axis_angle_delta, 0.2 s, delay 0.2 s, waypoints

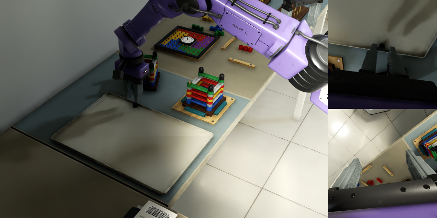R 359 8 1042, 0 0 -100, 0 100 0, 94. L 537 458 828, 0 0 -100, 88 48 0, 25. Base. Camera -454 886 1622, 69 -37 -62, -48 -88 0

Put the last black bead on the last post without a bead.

right position: 0.0 0.0 0.0
left position: -0.1 0.1 -2.7; rotation: 0.26 0.40 0.88 0.7
base: 0.0 0.0 0.0
